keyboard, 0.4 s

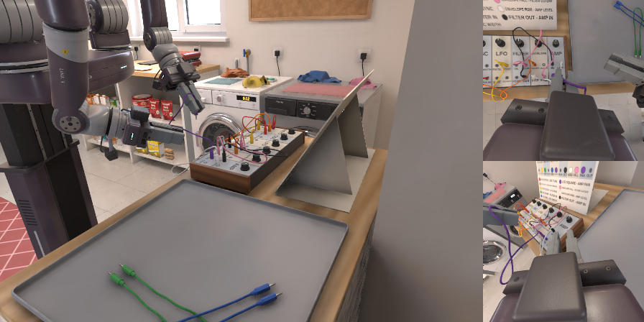R -161 254 705, 85 37 37, 34 15 -93, 15. L -128 220 835, 47 76 -44, -67 0 -74, 10. Base. Camera 1286, -1 42 91, 100 3 0

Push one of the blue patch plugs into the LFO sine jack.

R> d28 s61 i9 e24 j16 L> d33 f1 w33 q2 x9
